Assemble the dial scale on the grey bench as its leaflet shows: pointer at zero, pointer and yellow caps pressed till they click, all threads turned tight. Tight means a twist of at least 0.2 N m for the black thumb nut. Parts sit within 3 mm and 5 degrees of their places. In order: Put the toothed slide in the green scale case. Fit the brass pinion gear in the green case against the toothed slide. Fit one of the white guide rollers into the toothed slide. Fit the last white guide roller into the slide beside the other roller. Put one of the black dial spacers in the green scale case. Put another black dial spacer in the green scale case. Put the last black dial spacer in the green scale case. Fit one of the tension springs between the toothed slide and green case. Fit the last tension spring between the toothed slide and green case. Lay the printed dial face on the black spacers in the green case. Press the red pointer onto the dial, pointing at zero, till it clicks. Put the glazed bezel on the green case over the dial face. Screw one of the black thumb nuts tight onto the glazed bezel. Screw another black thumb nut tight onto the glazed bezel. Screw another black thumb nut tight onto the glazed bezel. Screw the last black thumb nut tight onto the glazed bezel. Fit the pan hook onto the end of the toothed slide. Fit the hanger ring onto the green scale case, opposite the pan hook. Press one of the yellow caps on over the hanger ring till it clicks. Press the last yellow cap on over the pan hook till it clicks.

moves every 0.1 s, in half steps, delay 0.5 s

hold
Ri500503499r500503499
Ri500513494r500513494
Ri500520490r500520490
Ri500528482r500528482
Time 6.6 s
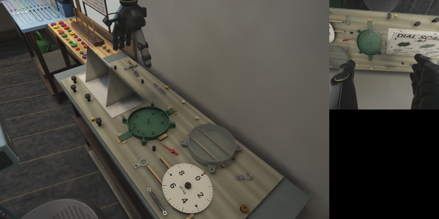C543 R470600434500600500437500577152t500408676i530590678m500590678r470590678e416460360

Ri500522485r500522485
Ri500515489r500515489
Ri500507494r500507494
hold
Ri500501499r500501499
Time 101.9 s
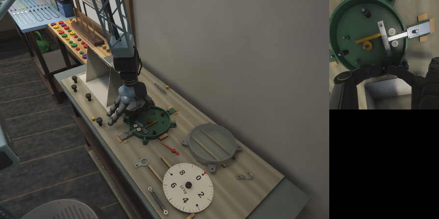C543 R469669420505600502406506467012t500481658i530620661m500516660r470620661e451492379

R501394498497500501500
R500388500
R499386502499500502500
R501386503
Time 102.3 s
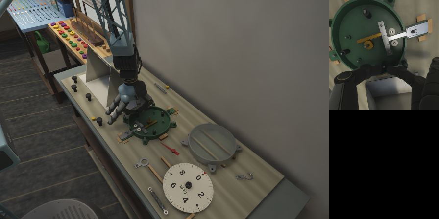C543 R469664420505600502406506468012t500481658i530624658m500516660r470624658e449487373

R505386509498502504500t500497500m500504500
R512384518497506507500t500493500m500507500
R520382530497508512500t500490500m500510500r500502498e473476465
R525382539496510516500t500492500
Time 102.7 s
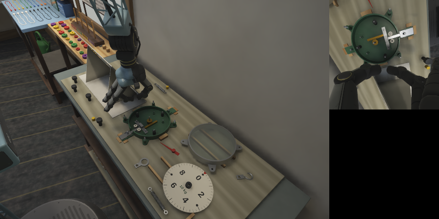C543 R469642420506600502406506467012t500481658i530624657m500516660r470623658e441474358

R533404557496514514500
R546440582499520508500t500498500
R554492594500524504500
R553540591499524502500
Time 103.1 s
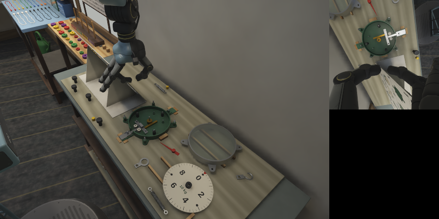C543 R470621422504600501405504469017t500479658i530625657m500519660r470623658e435467349

R545578579500522500500
R539600568500518500500
R534610559501516498500
R532614554503514499500
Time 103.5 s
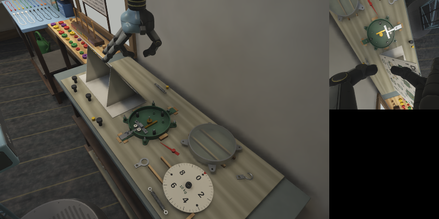C543 R478601436496600499402496481032t500471658i530625657m500527660r470623659e438470352

R531616552503512497500
R529618549501512498500
R526618547501512498500
R524620542501512498500
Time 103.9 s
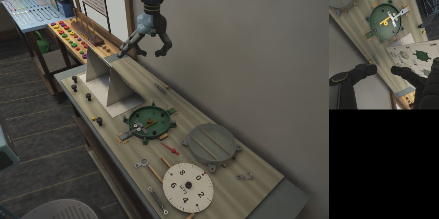C543 R487617452494600499400494496032t500471658i530625657m500527660r470623659e450486367

R520612534502510496500
R516598528503508497500
R511576520
R508552512501502498500
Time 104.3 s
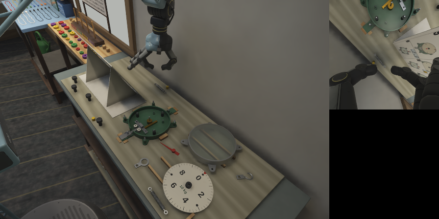C543 R493640462494600499400494505032t500471658i530625657m500527660r470623659e459504380

R503534508501502498500
R501526507
R501520503
hold
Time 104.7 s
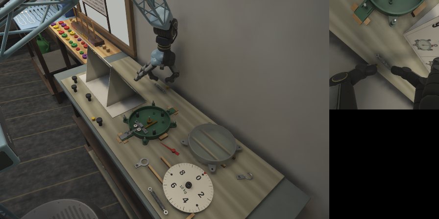C543 R497662469494600500401494512032t500471658i530625657m500527660r470623659e464519389

hold
hold
hold
hold
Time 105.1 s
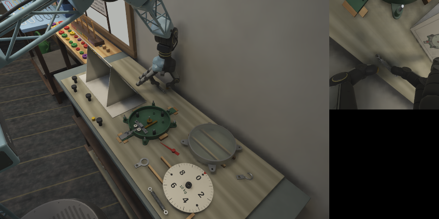C543 R498669471495600501401495513032t500471658i530625657m500527660r470623659e465524392

R497512497
R495522496
R494526498
R497518501
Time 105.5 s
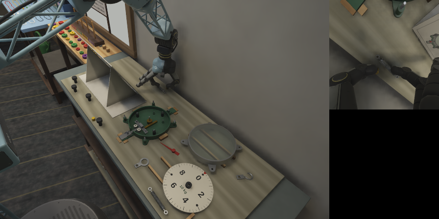C543 R498670471495600501401495513032t500471658i530625657m500527660r470623659e465524392

R498510499
hold
hold
Rt500503500m500498500r500502498
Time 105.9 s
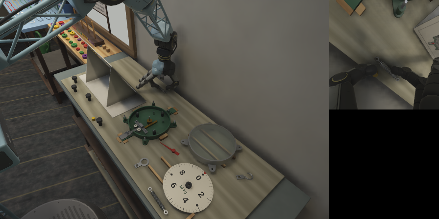C543 R497673471495600501401495513032t500471658i530625657m500527660r470623659e465526392

Rt500506500m500495500
hold
Rm500495500
Rt500503500m500495500
Rt500498500m500495500
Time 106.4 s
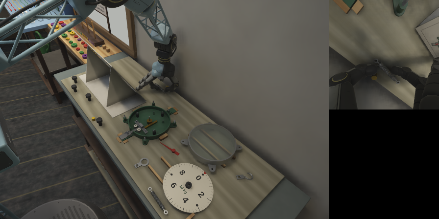C543 R497675470495600501401495513032t500471658i530625657m500527660r470623659e465527393

Rt500497500m500495500
Rm500495500
Rm500495500
Rm500495500
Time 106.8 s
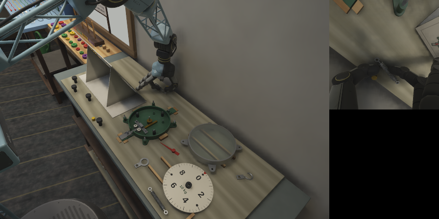C543 R497675470495600501401495513022t500476658i530625657m500522660r470622660e465527393

Rm500495500
Rm500495500
Rm500495500
Rt500504499m500498499
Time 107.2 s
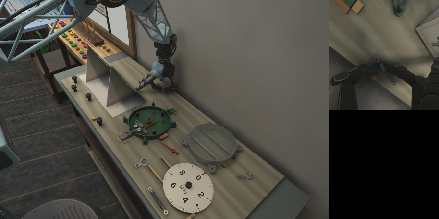C543 R497675470495600501401495513018t500474658i530625657m500515660r470622660e465527393

Rt500508498i500497502m500493496r500500499
Rt500511496i500493506m500489493r500496503
Rt500510496i500493506m500488493r500493506
R500500500t500509496i500492506m500488493r500493505
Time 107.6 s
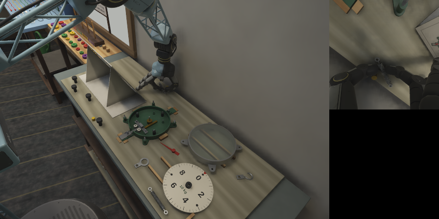C543 R497675470495600501401495513013t500474658i530625657m500510661r470622660e465527393

Rt500509496i500492506m500487493r500495504
Ri500492506r500496503
Ri500492505r500494504
R500500500i500492505r500497502
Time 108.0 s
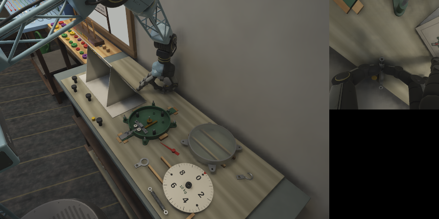C543 R497674470495600501401495513007t500478658i530619662m500508659r470615665e465526393

R500486496500508500500i500493504
R499472487500520500500i500492504r500499501
R498462473502544501500
R497464460502566501500i500494503
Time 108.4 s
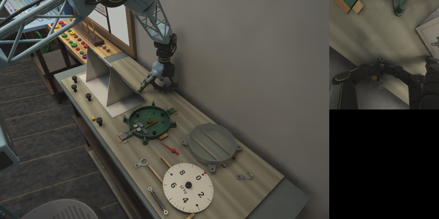C543 R497674470495600501401495513006t500478658i530610669m500508660r470610669e465526393

R497472451500580500500i500494503r500501499
R495480450500586500500
R495488450499588502500
R495490448499586502500r500497502
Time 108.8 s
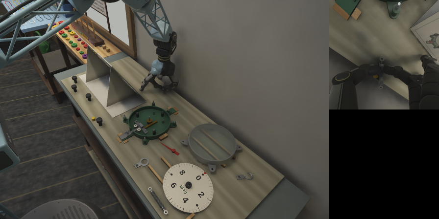C543 R497671469495600501403495523006t500478658i530602673m500508660r470607671e464523392

R495492448499586502500
R494490448500586500500
R494490448498586499500
R495490448497588501500r500501499
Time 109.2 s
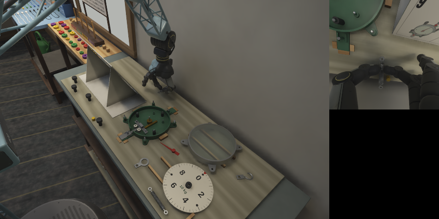C543 R496665458497600505439495579006t500478658i530595676m500508660r470607670e457509390

R495492450499588502500
R497492451500586500500
R497494451498586499500r500498501
R498494452498588499500r500496502e458484528
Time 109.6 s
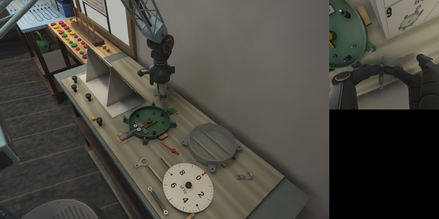C543 R495663447501600506497494600006t500478658i530595676m500508660r470604673e449501391

R497494451500588500500e461488527
R497494451500586500500
R497494451497586501500r500497502
R498494454497586501500
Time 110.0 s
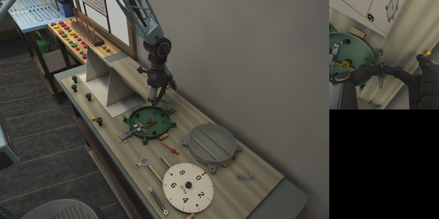C543 R495662437503600505551494586006t500478658i530595676m500508660r470605672e444497393

R498496452498588499500
R499498450500588500500r500500499
R497508451500586500500
R498518454498584499500
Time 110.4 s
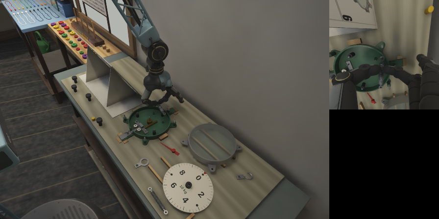C543 R494661426505600501595495530006t500478658i530595676m500508660r470601674e435494399

R498524458498574499500r500496501
R499524465498562499500
R500520474500544500500
R500518485500528500500
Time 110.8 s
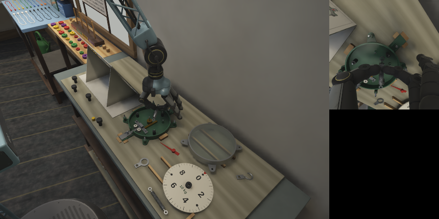C543 R494660415504600498594495466006t500478658i530595676m500508660r470599675e430494403

R499520491500514500500
R500520496500506500500
R501512498500502500500
R500504500
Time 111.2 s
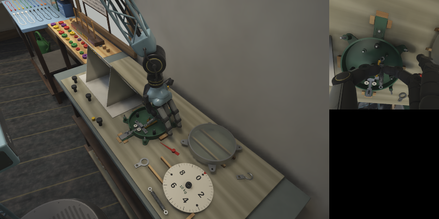C543 R494665408503600496569495428006t500478658i530595676m500508660r470596675e430498408

hold
hold
hold
hold
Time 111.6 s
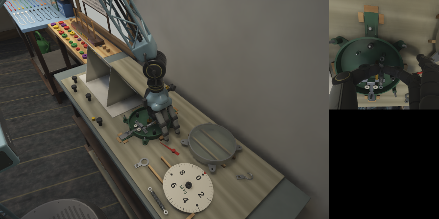C543 R493669407503600495563495423006t500478658i530595676m500508660r470595675e431501409

R500500500500502500500
hold
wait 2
R503502499500496500500
R507506499500494500500
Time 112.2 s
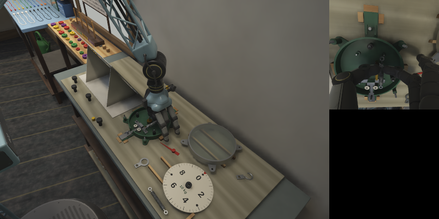C543 R493669407503600495563495422006t500478658i530595676m500508660r470595675e431501409

R506508500
R502506501
hold
R498502499
R500504500
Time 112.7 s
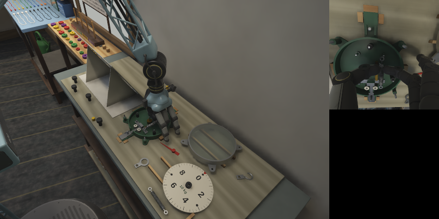C543 R494670407503600495564495424006t500478658i530595676m500508660r470595675e432502409

R500506500
R498508499
hold
R498508499
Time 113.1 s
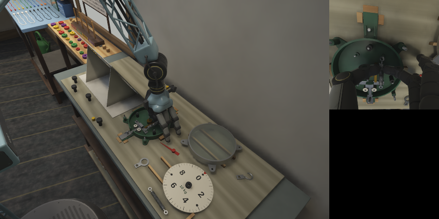C543 R494670407503600495565495424006t500478658i530595676m500508660r470595675e433502409

R501504498
hold
hold
hold
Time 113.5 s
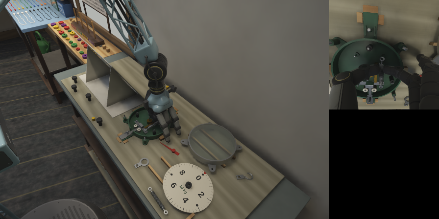C543 R494671407503600496565495424006t500478658i530595676m500508659r470595675e433503409

R500496500m500488493r500499501
R500488500
hold
hold
R500498500
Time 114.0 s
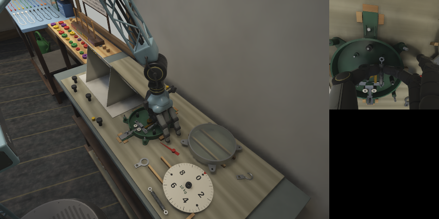C543 R494671407503600496565495424006t500478658i530595676m500508660r470595675e433503409

hold
hold
hold
hold
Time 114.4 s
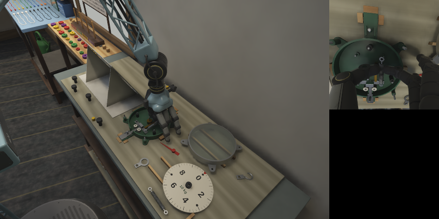C543 R494669407503600496565495424006t500478658i530595676m500508660r470595676e432502409

R503500499492504510500
R507498499487508516500
R506498500
R503498499496502505500
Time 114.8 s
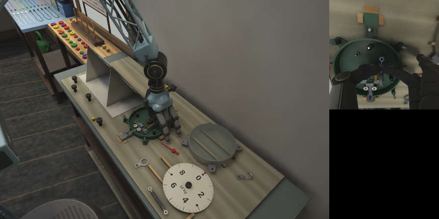C543 R494669407503600495565495424006t500478658i530595676m500508660r470594676e432501409

R502500496
R502504501
hold
R499502497
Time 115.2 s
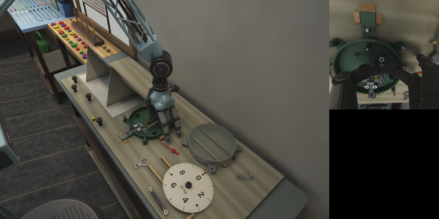C543 R495669407495599490562495422006t500478658i530595676m500508660r470594676e431506414

R498502499
R500504500
hold
R503502499
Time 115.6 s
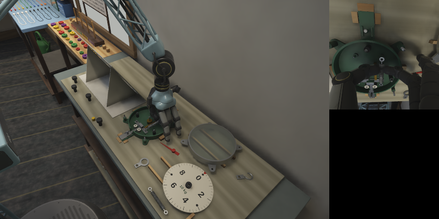C543 R495669407495599489562495422006t500478658i530595676m500508660r470594676e431507414

hold
hold
R499500502
hold
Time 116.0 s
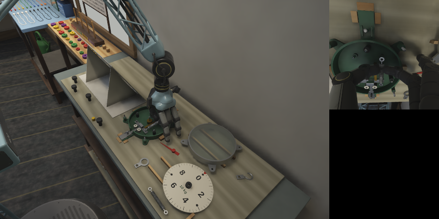C543 R495670407495599489562495422006t500478658i530595676m500508660r470594676e431508414

hold
R498500499
hold
R498500499
R499500497
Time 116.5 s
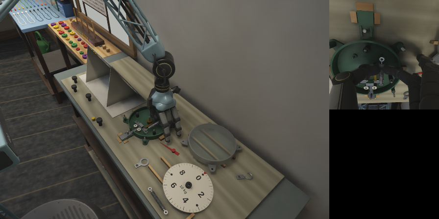C543 R495670407495599489562495422006t500478658i530595676m500508660r470594676e431508414

hold
R503500499
hold
R502502501
R500504500
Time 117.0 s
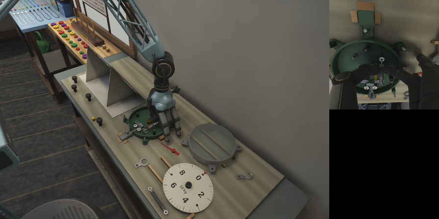C543 R495670407495599489562495422006t500478658i530595676m500508660r470594676e431508414

Rt500510495m500489494
hold
hold
hold
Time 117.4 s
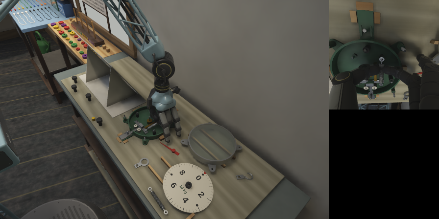C543 R495670406495599489562495422006t500478658i530595676m500508660r470594676e432508414

hold
Rt500505497m500494496
Rt500499500m500499500
Rm500501500
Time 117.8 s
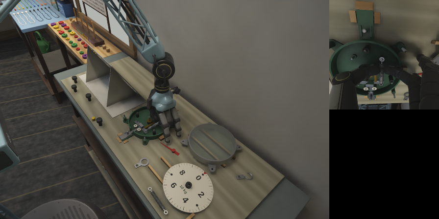C543 R495671407495599489562495422006t500479658i530595676m500508660r470594676e432508414

Rt500499500
Rt500498500m500502500
Rt500497500i500511494m500506500r500511494
Rt500499500i500517491m500508500r500519489
Rt500501500i500520488r500520488
Rt500503500i500516489r500518488
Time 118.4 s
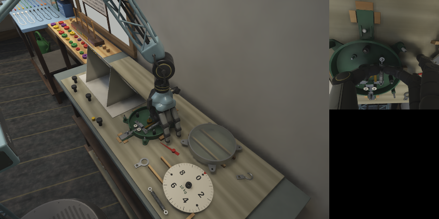C543 R495671406495599489562495422007t500478658i530595676m500508660r470594676e432508414

Rt500504500i500513490m500501500r500513491
Rt500504500i500510492r500509493
hold
hold
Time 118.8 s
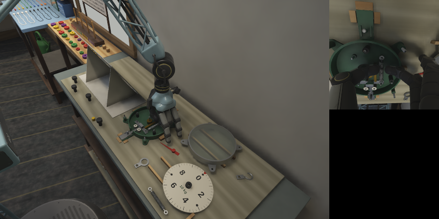C543 R495671406495599489562495422013t500476658i530603672m500513660r470603672e432508414

Rr500504497
R500498500t500499500m500502500
R500488500496500498500t500496500m500504500r500504497
R499476497493498497500
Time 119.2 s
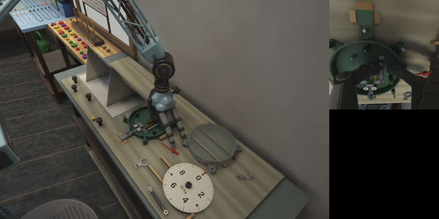C543 R495671406495599489562495422013t500480658i530623659m500517660r470623658e432508414

R496472494483492493500
R495472487474486489500e421520560
R495470461474472489500
R495466429480454490500
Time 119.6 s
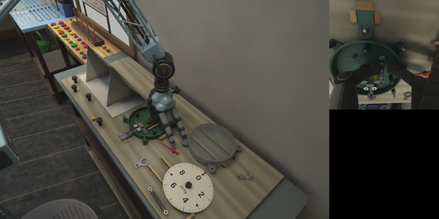C543 R495671407495599489562495422013t500481658i530624658m500517660r470624658e432508414

R496472394490442494500
R495484381495436496500
R493496391498440499500
R494500409500448500500
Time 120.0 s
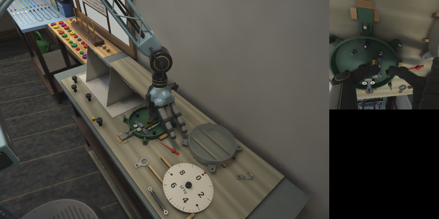C543 R495665404502597476567481428020t500477658i530624658m500520660r470624658e418508423

R495502418500456500500
R495504424498460499500
R495506429500462500500
R498508432500464500500
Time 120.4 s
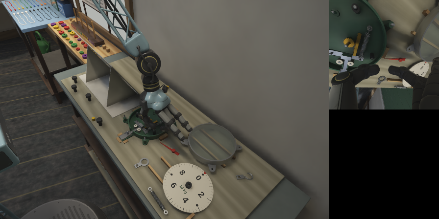C543 R494660383517595474589474463020t500477658i530624657m500520660r470624658e423495410

R499510430500464500500
R498510428500462500500e557490411
R496510420502458501500e555494410
R494512415502456501500e556500406
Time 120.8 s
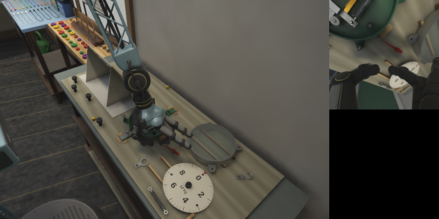C543 R493661366524595480596474495020t500477658i530624658m500520660r470624658e435488392

R495514413502452501500e557504398
R497514414500454500500e554508397
R496512431500464500500e539508417
R498510454502476501500e527508440
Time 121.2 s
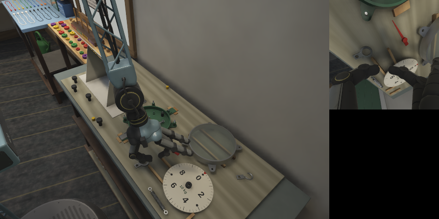C543 R493663352529595487594474522020t500477658i530624658m500520660r470624658e447486375

R499508471502484501500e520508463
R499510480500490500500e516510476
R500508489e510508487
R500504496e504504495
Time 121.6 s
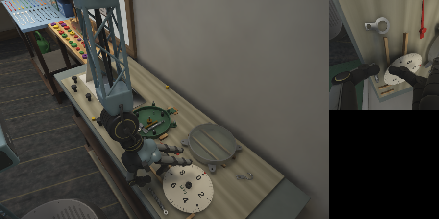C543 R492665336531595496584475549020t500477658i530624658m500520660r470624658e455487360

hold
hold
hold
R498512499499500497500
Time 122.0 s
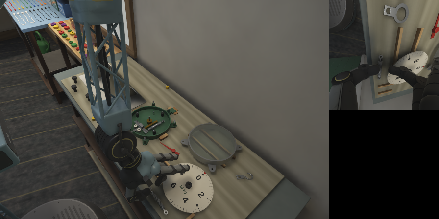C543 R492668329531595501576474560020t500477658i530624658m500520660r470624658e460489351

R498524499496498494500
R498532499496498494500
R501528498
R501516498
